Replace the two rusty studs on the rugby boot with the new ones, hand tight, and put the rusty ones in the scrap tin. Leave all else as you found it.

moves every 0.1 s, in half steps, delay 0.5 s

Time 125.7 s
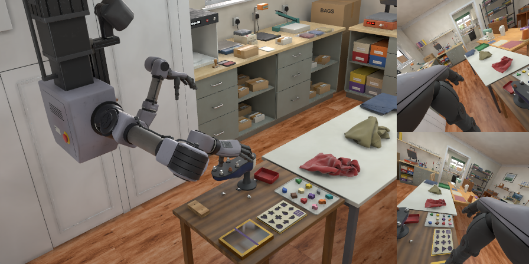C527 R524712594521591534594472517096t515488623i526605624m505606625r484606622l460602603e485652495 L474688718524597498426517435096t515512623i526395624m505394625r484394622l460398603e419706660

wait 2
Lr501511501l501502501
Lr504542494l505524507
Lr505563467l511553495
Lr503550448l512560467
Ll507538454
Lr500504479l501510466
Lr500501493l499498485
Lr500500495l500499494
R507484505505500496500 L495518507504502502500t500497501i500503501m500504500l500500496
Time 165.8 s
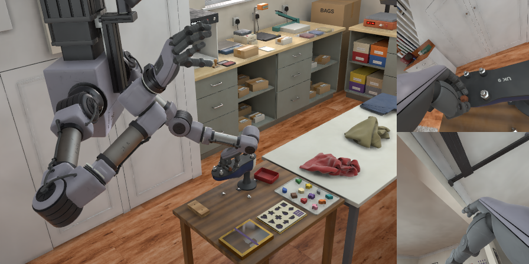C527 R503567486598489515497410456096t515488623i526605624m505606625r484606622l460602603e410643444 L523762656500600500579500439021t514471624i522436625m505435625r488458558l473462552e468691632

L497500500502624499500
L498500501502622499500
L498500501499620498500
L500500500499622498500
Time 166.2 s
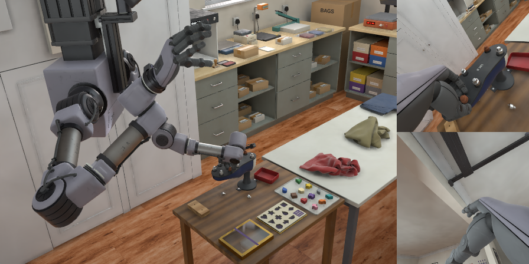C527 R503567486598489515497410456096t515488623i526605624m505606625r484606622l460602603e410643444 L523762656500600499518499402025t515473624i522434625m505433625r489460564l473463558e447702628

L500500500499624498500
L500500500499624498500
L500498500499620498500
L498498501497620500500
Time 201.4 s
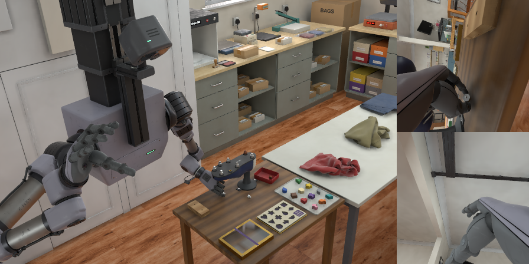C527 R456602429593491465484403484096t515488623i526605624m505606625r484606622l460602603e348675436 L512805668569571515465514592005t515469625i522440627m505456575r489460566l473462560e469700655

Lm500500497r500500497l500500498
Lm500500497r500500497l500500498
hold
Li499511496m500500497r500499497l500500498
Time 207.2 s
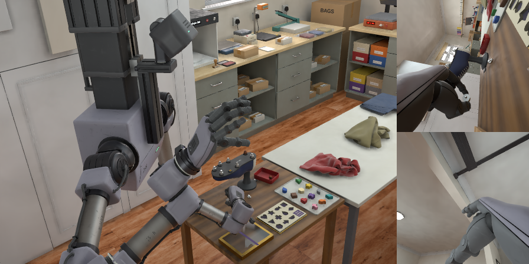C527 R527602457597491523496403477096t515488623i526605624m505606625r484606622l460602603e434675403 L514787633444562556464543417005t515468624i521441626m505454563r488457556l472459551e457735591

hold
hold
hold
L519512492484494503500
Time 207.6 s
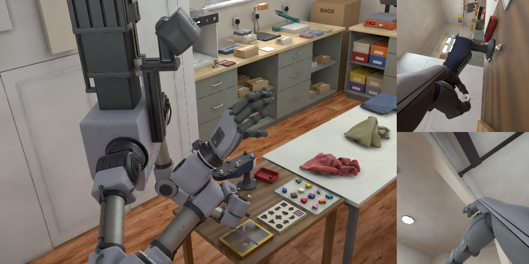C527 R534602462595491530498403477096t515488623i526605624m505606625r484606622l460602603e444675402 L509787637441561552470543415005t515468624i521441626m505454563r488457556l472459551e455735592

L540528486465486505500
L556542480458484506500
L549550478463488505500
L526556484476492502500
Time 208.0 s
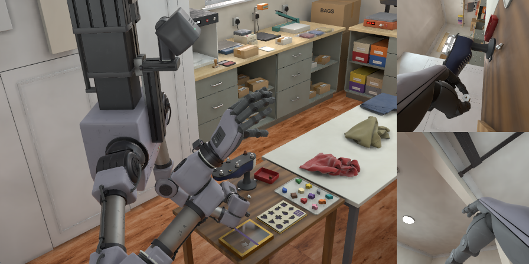C527 R533602462595491529498403477096t515488623i526605624m505606625r484606622l460602603e443675402 L509787637441561552470543415005t515468624i521441626m505454563r488457556l472459551e455735592

L509556492
L500546500497500500500
L500532500
L500516500
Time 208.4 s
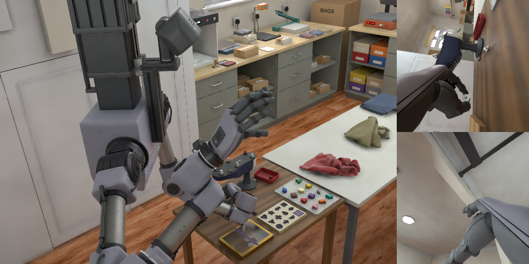C527 R533602462595491529497403477096t515488623i526605624m505606625r484606622l460602603e443675402 L517794633435569533476522405005t515468624i521441626m505454563r488457556l472459551e469734592

hold
hold
hold
Lt501494498i499506498
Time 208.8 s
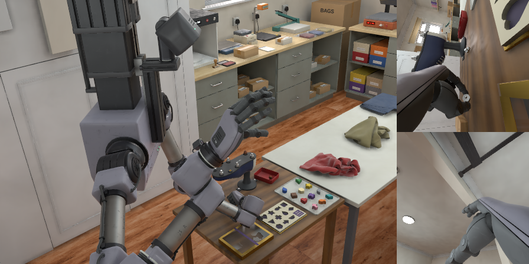C527 R533602462595491529498403477096t515488623i526605624m505606625r484606622l460602603e443675402 L519805631434570526478515404005t515468624i521441626m505454563r488457556l472459551e476732591

Lt501500500i500501500
Lt500501500i500499500
hold
Lt500501500i500499500
Li500499500
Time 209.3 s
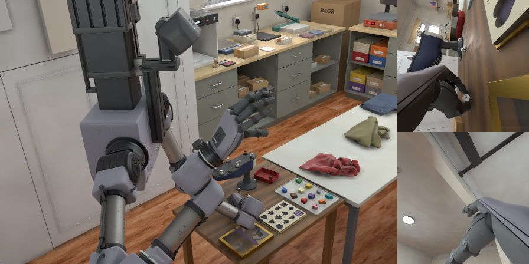C527 R533602462595491529498403477096t515488623i526605624m505606625r484606622l460602603e443675402 L519805631434570526478515404005t515468624i521441626m505454563r488457556l472459551e476732591

Lt500505500i500495500m500500501
Lt500506500i500493500m500501505r500502505l500502504
Lt500504500m500500506r500503506l500501504
Lm500500506r500502508l500501504
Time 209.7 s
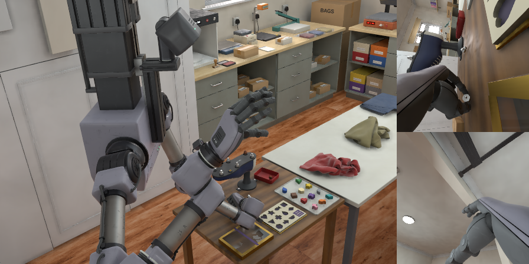C527 R533602462595491529498403477096t515488623i526605624m505606625r484606622l460602603e443675402 L519805631434570526478515404008t515470624i522439626m505454563r488457556l472459551e476732591

Lm500501505l500501504
Lm500501504r500500504l500501504
L498500501497500493500m500501504l500501504
L497500503491500479500
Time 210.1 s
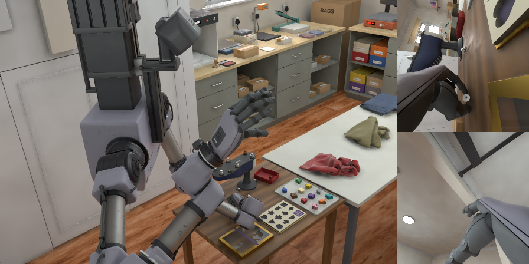C527 R533602462595491529498403477096t515488623i526605624m505606625r484606622l460602603e443675402 L519805631434570526478515404016t514475625i522433626m505455567r488459560l473461554e476732591

L493498503488500466500
L490496503484500459500t501499500
L490498503482500455500
L490498503481500451500t502499500
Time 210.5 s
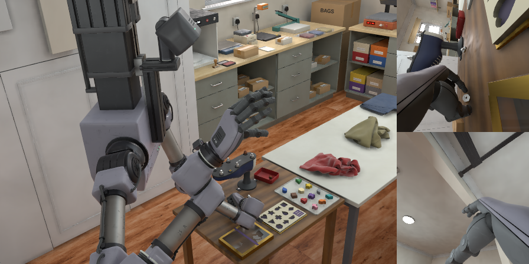C527 R533602462595491529497403477096t515488623i526605624m505606625r484606622l460602603e443675402 L519805631435572525478514403016t514475624i522432626m505456573r489460565l473462559e475732591

L490500503481500448500
L490500503481500448500
L490502503480500450500
L490502503480500450500t501500500i500501499
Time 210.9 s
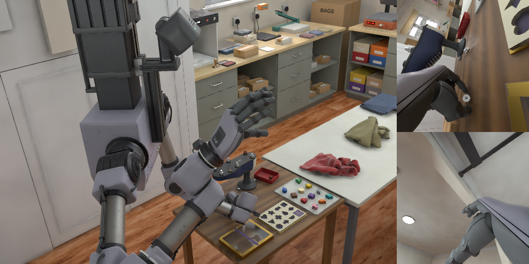C527 R533602462595491529498403477096t515488623i526605624m505606625r484606622l460602603e443675402 L518805631453587518481510402016t514475624i522432626m505456574r489460566l473462560e458735595

L490502503481500448500
L491502505481500448500t499500500
L491504505481500451500i500499500
L493504503482500453500
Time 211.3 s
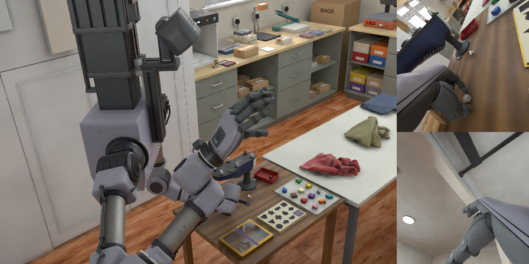C527 R533602462595491529498403477096t515488623i526605624m505606625r484606622l460602603e443675402 L518806631488599505483503401015t515474624i522432626m505456574r489460566l473462560e439735600

L494504502483500457500
L494504502485500463500
L495504504488500469500
L497504503489500470500
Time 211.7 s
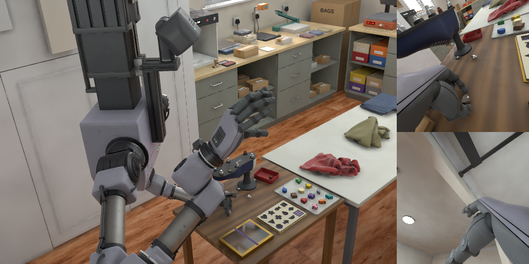C527 R533602462595491529498403477096t515488623i526605624m505606625r484606622l460602603e443675402 L517806632524597491483495402014t515474624i522433625m505456574r489460566l473462560e423730607

L496504501492500478500
hold
L500500500497500497500
hold
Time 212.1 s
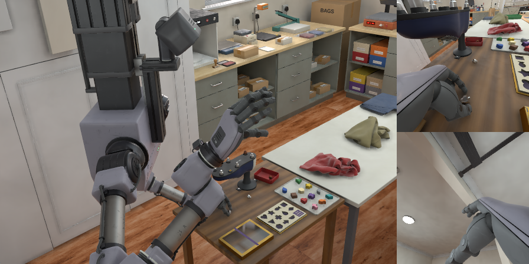C527 R533602462595491529498403477096t515488623i526605624m505606625r484606622l460602603e443675402 L517806632552583480480489403015t515474624i522432625m505456574r489460566l473462560e416726613

hold
hold
hold
hold
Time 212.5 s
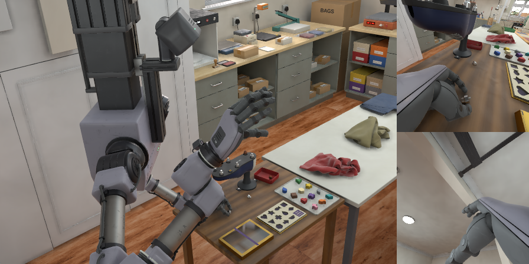C527 R533602462595491529498403477096t515488623i526605624m505606625r484606622l460602603e443675402 L517806632560577477479487403015t515474624i522432625m505456574r489460566l473462560e414725616

Lt500496500i500502500
Lt500495500i499503500
Lt500495500
Lt500496500i499503500
Lt500496500i499503500
Lt500496500i499504500
Lt500496500
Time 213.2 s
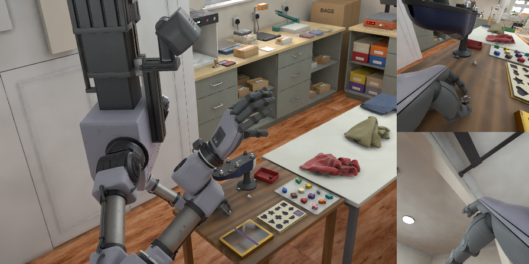C527 R533602462595491529498403477096t515488623i526605624m505606625r484606622l460602603e443675402 L517806632560576477479487403013t515472624i522433625m505456574r489460566l473462560e414725616

Lt501498499i500501499
Lt501494498i500505498m500500498r500500499l500500499
Lt501490497i499509497m500500497r500500497l500500497
Lt501490497i499510497m500500497
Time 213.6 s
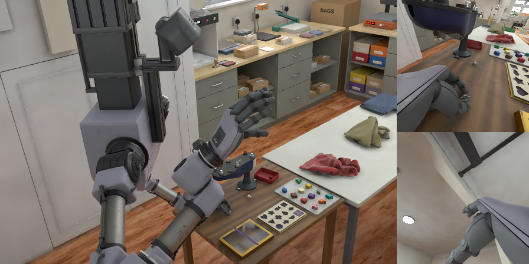C527 R533602462595491529498403477096t515488623i526605624m505606625r484606622l460602603e443675402 L517806632560576477479487403005t515467625i522437625m505456574r489460566l473462560e414725616

Lt501494498i500506498m500500497r500500497
Lm500500497r500500497l500500498
Lm500500497l500500498
Lm500500497r500500497l500500498
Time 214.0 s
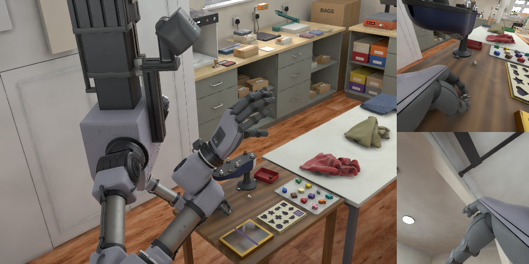C527 R533602462595491529498403477096t515488623i526605624m505606625r484606622l460602603e443675402 L517806632560576477479487403004t515466624i522437625m505456573r489460565l473462559e414725616

L500492500m500500497l500500498
L500476500m500500497r500499497l500499498
L500460500t502495499i500505499m500500497l500499498
L500450500t502497499i500503499m500499499r500498499
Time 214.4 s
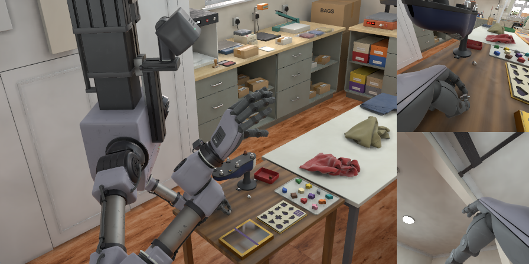C527 R533602462595491529498403477096t515488623i526605624m505606625r484606622l460602603e443675402 L517806632560576477479487403003t514466624i522438625m505456568r489460560l473462555e414725616

L500458500m500500501r500499501
L500478500t501496499i500504499l500500501
Lt500496499
hold
hold
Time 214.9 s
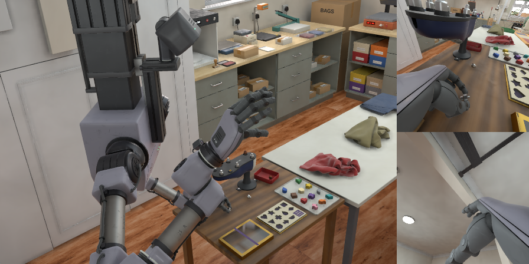C527 R533602462595491529498403477096t515488623i526605624m505606625r484606622l460602603e443675402 L517799632560576476479487403004t515466624i522438625m505456564r488459557l473461553e411723617

L505490496508500504500
L512476490519498508500
L526456484531498513500
L537442485543500522500m500500501r500501501
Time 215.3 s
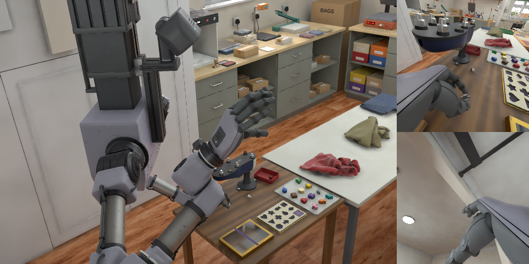C527 R533602462595491529498403477096t515488623i526605624m505606625r484606622l460602603e443675402 L517797632560576477479487403004t515466624i522437625m505456566r488458558l473461554e410723617

L544428490551502531500t502495499i500506499
L547418498554502538500t502493498i500507498m500500499r500500499l500499499
L539414510551504546500i499508498m500499498r500499498l500499498
L530414522544504552500t501491497i499509497m500500497
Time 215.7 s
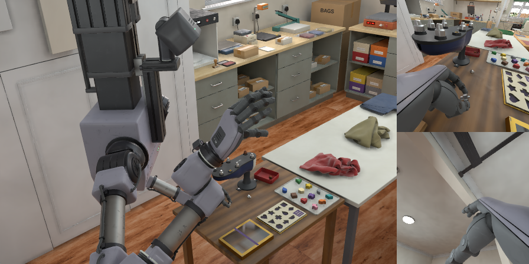C527 R533602462595491529498403477096t515488623i526605624m505606625r484606622l460602603e443675402 L518793631557580484480495402004t514466624i522438625m505456566r488458558l473461554e411725611

L521416535535504559500t501490497i499510497m500499498r500499498
L512428544528504563500
L504442553523504566500m500499499l500499499
L501456558517504566500t503490498
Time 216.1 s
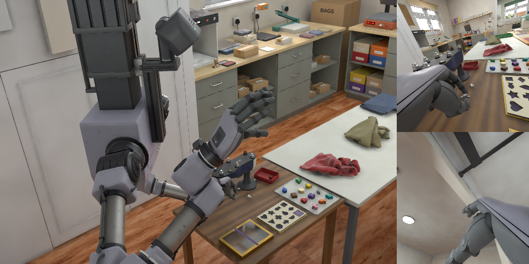C527 R533602462595491529497403477096t515488623i526605624m505606625r484606622l460602603e443675402 L527776631533593518475527407004t515466624i522438625m505456565r488458558l472460553e423731599

L494468556514502561500
L490478554511500555500
L487486544508498545500
L486490537506498536500t502494498i499507498
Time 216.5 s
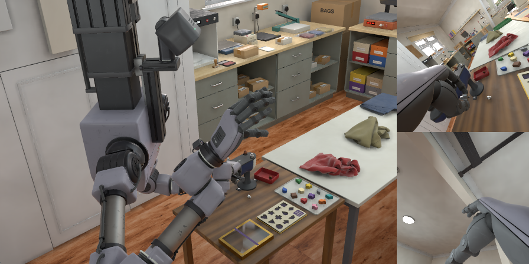C527 R533602462595491529498403477096t515488623i526605624m505606625r484606622l460602603e443675402 L528761641493592538459532415003t514465624i522439625m505455563r488457556l472460551e440735602

L490492526505498525500t502497499i500504499m500501501r500500501l500501501
L493496516503498516500m500501502r500501502l500501502
L496498508502498509500m500501503l500501502
Lr500501502
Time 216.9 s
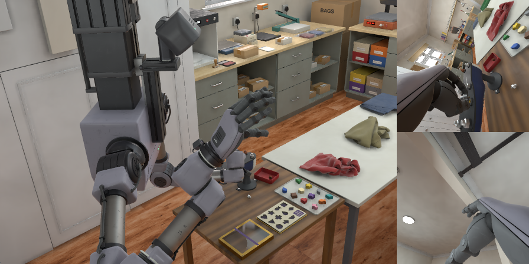C527 R533602462595491529498403477096t515488623i526605624m505606625r484606622l460602603e443675402 L525756651462581544448521417004t514465624i522438625m505455563r488457556l472459551e452734612

L500500500
hold
hold
hold
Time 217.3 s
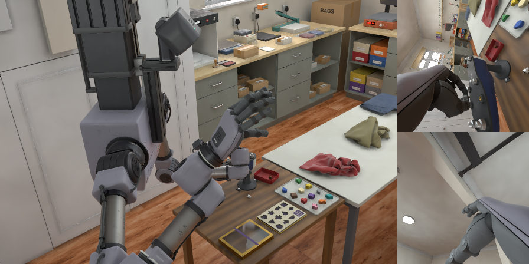C527 R533602462595491529498403477096t515488623i526605624m505606625r484606622l460602603e443675402 L523754656448573545447514417004t515466624i522438625m505456564r488458557l472460552e455733615

hold
L500508503509498511500
L499514506522498524500
L503518500532498536500
L503518495537500542500
L508520488536502541500
L509520485528504534500
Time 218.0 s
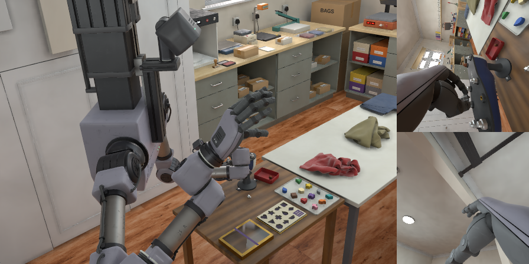C527 R533602462595491529498403477096t515488623i526605624m505606625r484606622l460602603e443675402 L523754656447571546447515417004t515466624i522438625m505456566r488458559l472460553e456733614

L507522489515504521500t501495498i500505498
L500522497t501493498i500506498
L498518501t501496499i500504499
L498512501
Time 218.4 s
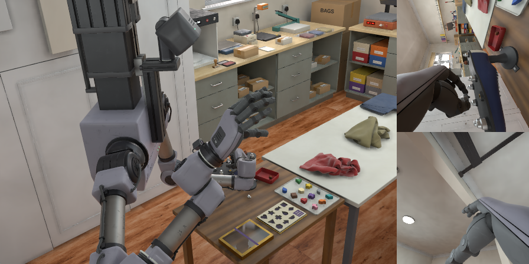C527 R533602462595491529498403477096t515488623i526605624m505606625r484606622l460602603e443675402 L523757656430539560442520421004t515466624i522438625m505456566r488458559l472460553e462734607

L502506499
L500506500m500500501l500501501
hold
L500504500
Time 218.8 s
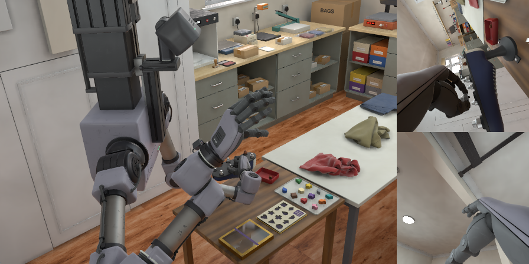C527 R533602462595491529498403477096t515488623i526605624m505606625r484606622l460602603e443675402 L523761655428528564439519423004t515466624i522438625m505456566r488458559l472460553e465734605

L499502498502508499500
L497500497502518499500
L495500497500524500500
L496500498500526500500t501494499i500505498
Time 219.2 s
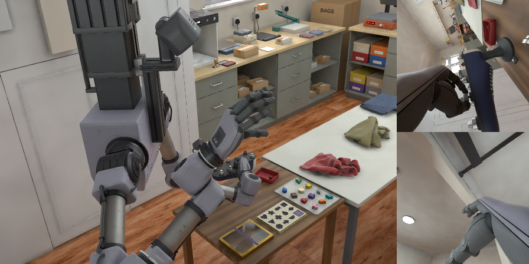C527 R533602462595491529498403477096t515488623i526605624m505606625r484606622l460602603e443675402 L523762655428528564439519423004t515467624i522438625m505456566r488458559l473461553e465734604

L496500498500524500500t501496499i500504498
L496500498500524500500
L496500498500524500500
L496500498501524502500
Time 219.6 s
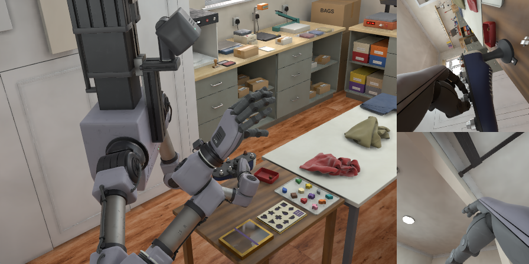C527 R533602462595491529498403477096t515488623i526605624m505606625r484606622l460602603e443675402 L523762654434528569433520428004t515466624i522438626m505456567r488458559l473461554e459735604

hold
hold
hold
hold
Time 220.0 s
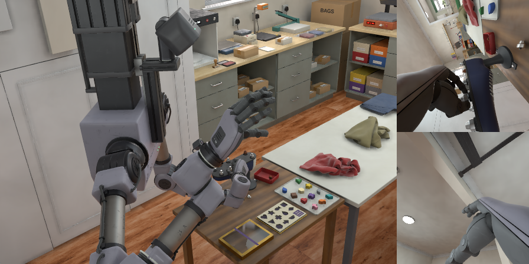C527 R533602462595491529498403477096t515488623i526605624m505606625r484606622l460602603e443675402 L523762654447528580422520441004t515466624i522438625m505456567r488458559l473461554e450735605

hold
L501498502
L500494503
L500492503
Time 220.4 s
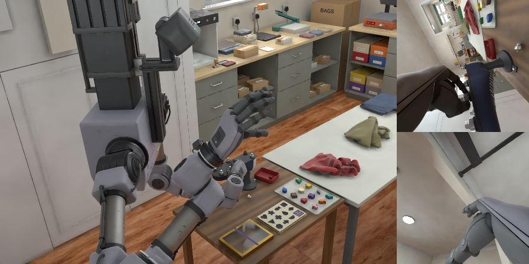C527 R533602462595491529498403477096t515488623i526605624m505606625r484606622l460602603e443675402 L523762654453528584417519448004t515466624i522438625m505456567r488458559l473461554e447735605

Lt499496499i500505499
L500496500t499494499i500506499m500500499
Lt499493498i500507498m500500498r500500499l500499499
Lt500491498i500508498m500500497r500499498l500499498
Lt500491497i499509497
Lt501490497i499510497m500499498r500499498l500499498
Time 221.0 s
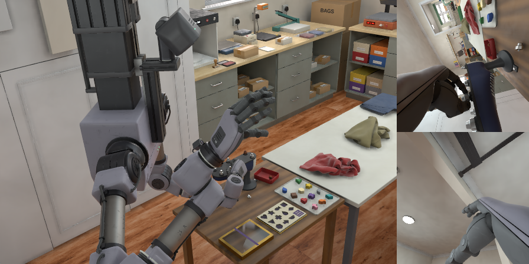C527 R533602462595491529498403477096t515488623i526605624m505606625r484606622l460602603e443675402 L523762654453528584417519448004t516467624i522438625m505456567r488458559l473461554e447735605

hold
hold
Lt501495499i500505499
Lt501500500i500499500m500501501r500500501l500500501
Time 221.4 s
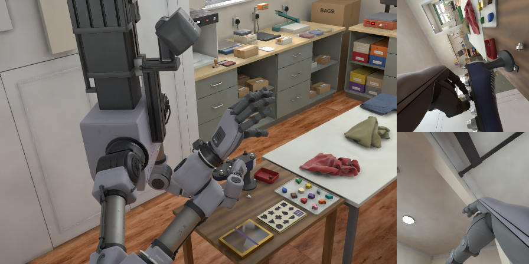C527 R533602462595491529498403477096t515488623i526605624m505606625r484606622l460602603e443675402 L523761654453528584417519448003t514466624i522438625m505456564r488458557l472460552e447735605

Lt500501500
Lt500501500i500499500
Lt500501500
Lt500501500i500499500
Lt500504500i500496500
hold
Lt500505500m500500503r500501502l500501502
Lt501504500m500500506r500501505l500501504
L503494495i500501500m500501507r500501505l500501504
L510484484i500501500m500500506r500501505l500501504
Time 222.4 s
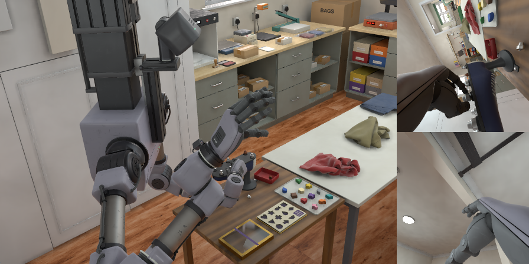C527 R533602462595491529498403477096t515488623i526605624m505606625r484606622l460602603e443675402 L523761654453528584417519448007t514468624i522435625m505456564r488457557l472460552e446735605

L514470476m500500504r500501504l500501503
L511460478r500501503l500501503
L507462487m500500502r500501502l500501502
Lm500500501
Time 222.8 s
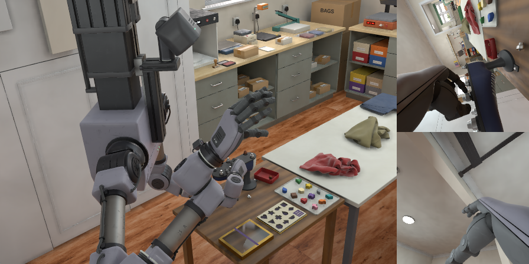C527 R533602462595491529498403477096t515488623i526605624m505606625r484606622l460602603e443675402 L523760654453527584417520448013t514473624i522433625m505457570r488458562l473461556e447735605

L502494499
hold
hold
Lt500501501i500498501m500500501
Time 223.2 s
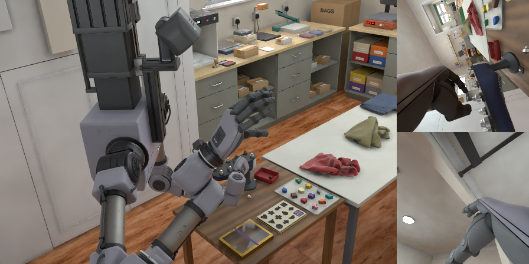C527 R533602462595491529498403477096t515488623i526605624m505606625r484606622l460602603e443675402 L525754650454528584417519448013t514473624i522434625m505456574r489460565l473462559e448735602

Lt500509502i501488503m500499512
Lt500523502i502475502m500490532
Lt501532499i503468498m500461546
Lt501529497i503474496m500441537
Lm500454518
Lm500472502
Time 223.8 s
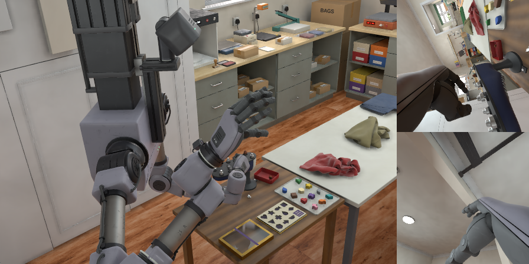C527 R533602462595491529498403477096t515488623i526605624m505606625r484606622l460602603e443675402 L525753650453528584417519448018t514476625i523430627m505457577r489460566l473462559e448735602

hold
hold
hold
hold
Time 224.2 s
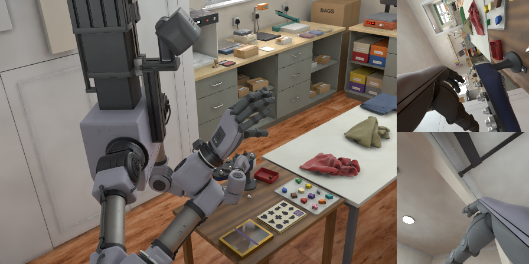C527 R533602462595491529498403477096t515488623i526605624m505606625r484606622l460602603e443675402 L525753650453528584417519448096t515511624i526395625m505401626r489460566l473462559e448735602

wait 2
L508492494494496489500t500494501i500505501m500502500
L517482486485492479500t500491501i499508501m500506500
L526476479480488472500t500489501i499510501m500509500
L527474476479486471500t500489500i499510500m500510500
L524476475480488472500t500489500i499510500m500511500
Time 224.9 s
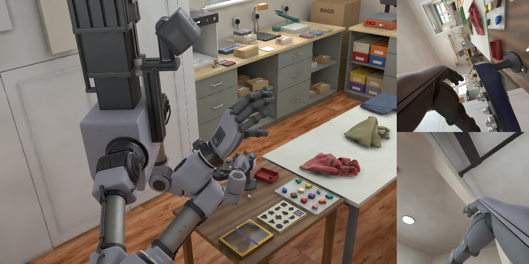C527 R533602462595491529498403477096t515488623i526605624m505606625r484606622l460602603e443675402 L525753650453528584417520447096t515512623i526395625m505394625r489460566l473462559e448735602

L519478479483490475500t500489500i499510500m500511500
L513486487489492486500t500489500i499510500m500511500
L505496496496496495500t500489500i499511500m500511500
Lt499489500i499511500m500511500
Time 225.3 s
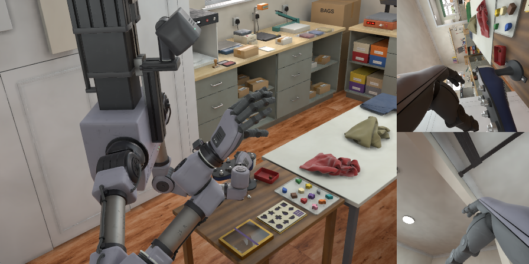C527 R533602462595491529497403477096t515488623i526605624m505606625r484606622l460602603e443675402 L530750646454546576425526439080t515500624i525406626m505403625r489460566l473462559e454736599

Lt499490500i499510500m500511500
Lt500498500i500505500m500506500
Lt500498500i500503500m500505500
Li500502500m500501500 B496504500
